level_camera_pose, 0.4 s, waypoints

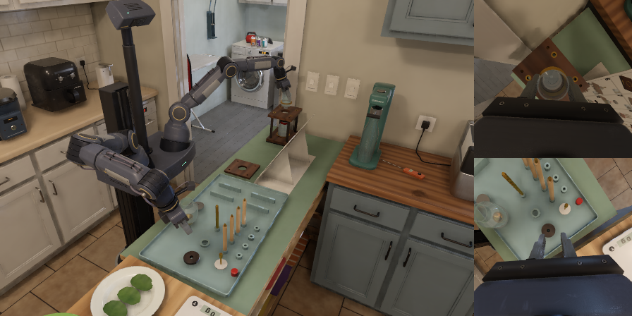R -156 759 814, 33 92 20, 51 0 -86, 31. L 312 678 1854, 36 93 10, 27 -1 -96, 54. Base. Camera 1817, 1 51 86, 100 -2 0
R461690454533592520551500414031 L578670714536593510527499404054 B500500500

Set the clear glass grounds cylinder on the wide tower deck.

L578677713536593510527500404048
